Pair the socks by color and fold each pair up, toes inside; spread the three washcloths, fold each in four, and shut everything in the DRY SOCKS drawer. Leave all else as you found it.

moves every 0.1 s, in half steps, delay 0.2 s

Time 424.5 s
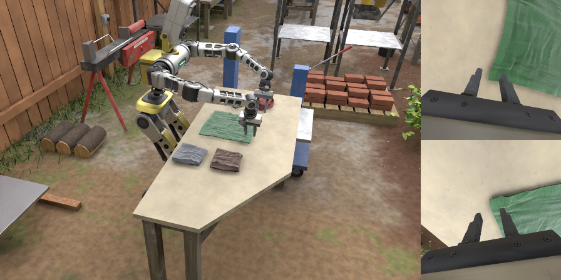C534 R557747625509598516406503533036e482680613 L579747686488591461404500529036e539681760

hold
hold
R498510504499502503500 L494508499499500503500
R497522509497502507500 L490520499499502506500
R496534512497502509500 L486532500497504507500
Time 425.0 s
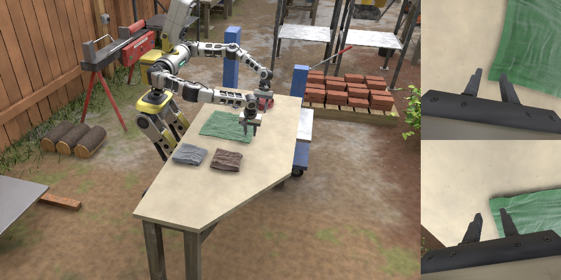C534 R557747625508598516404503528036e482680613 L579747686488591461404500529036e539681760

R494538513496502512500 L484536501497506507500
R494536509497502514500 L486534500497506509500
R496530505498502511500 L490528499498504508500
R497526502497502507500 L496524501
R498522501 L500520500
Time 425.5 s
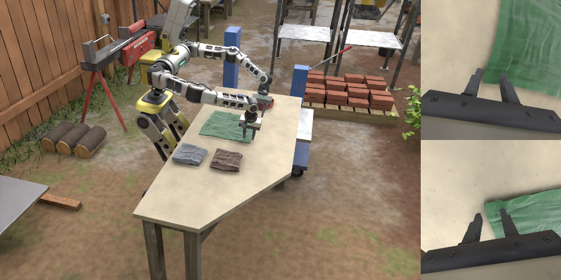C534 R556755628499599513405495530036e486684617 L576755686481589459406495532036e538687759

R500516500 L500516500
R502514499 L500514500
R500510500 L499510498
hold
R500504500 L500504500
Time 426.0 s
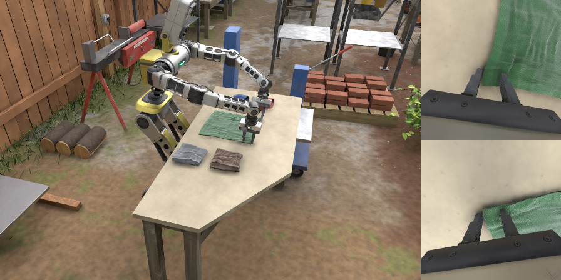C534 R556761628496599512405493531036e488687620 L575760686479589459406493533036e538691757

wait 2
R498504501500500500494 L498504501500500500494
R495504503 L494504502e503494505
R492504503 L494504502500500500494e502490506
R494504502500500500494 L494506502
R494504502 L492506503500500500494
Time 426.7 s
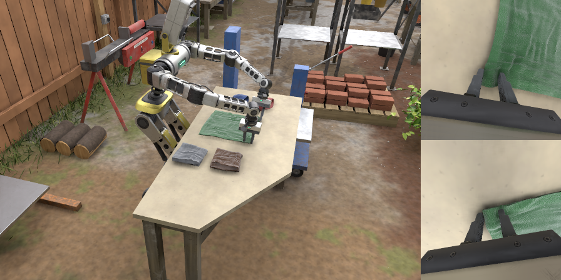C534 R555761628497599512405493531030e488687619 L575760686479589459406493533030e538691758

R494504502500500500494 L492504503
R492504503 L493506504500500500494
R492506503502500499494 L493506504
R492504503 L493506504501502502495
R494506502501500502496 L492506503
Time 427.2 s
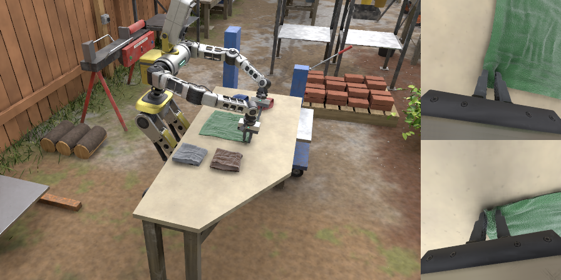C534 R554761629497599511405493531018e487686618 L573760686479589459406493533014e538689760

R494506502 L495506503502500499497
R496506501500500500497 L497506502
R496506501500500500500
Re500494500
L497506502501500502497
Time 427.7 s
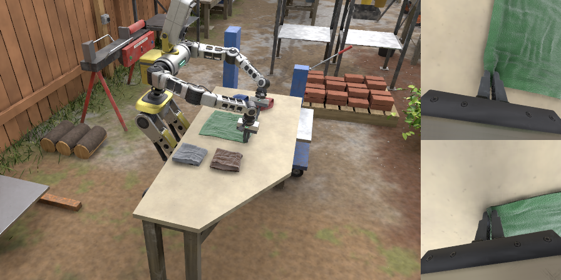C534 R553761629497599512405494531005e485686616 L572760687480589459406494533006e539689761

L497506502501500502504
L498506501500500500504
hold
R498504501
R497498499 L498500501
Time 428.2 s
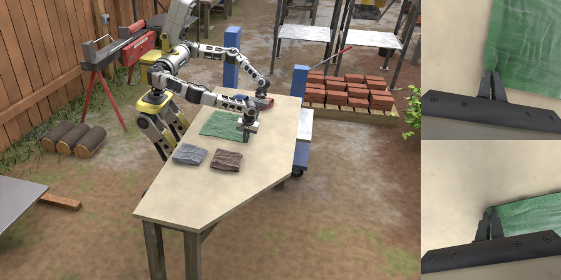C534 R552761629497599512405494531005e485685616 L572760687479589459406493533005e539689762

R496488501500500500500 L495490503
R491474504499500498500 L491476504501500497500
R484464505 L487464506
R480458506499500496500 L481460508499500496500
R475458509499502496500 L475460509498500494500e503456534
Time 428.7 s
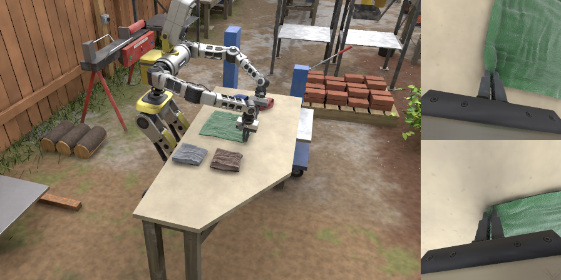C534 R551758630497599512405494531004e484683615 L571758687480589459406494533005e539686764

R467454512498502494500 L467456512498500494500e499446539
R459454515497500492500 L461454514500498493500
R453456516497500492500 L456458517499498491500
R452458517498500494500 L453460519499498491500
R450460518497502492500 L450460518499498491500
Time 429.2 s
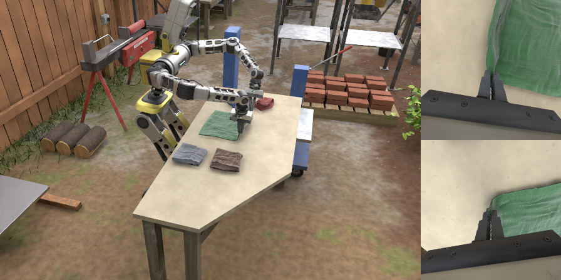C534 R543746632503599510405500532004e474674607 L563746690485590458405500532005e539674774

R447460518497502492500 L448462520498498489500
R444466520497500492500 L445468519500500488500e481444529
R442474521496500491500 L444476520500500488500e478442521
R442488521496502491500 L444488520500498488500
R442502521496502491500 L442502521498498489500e485470517
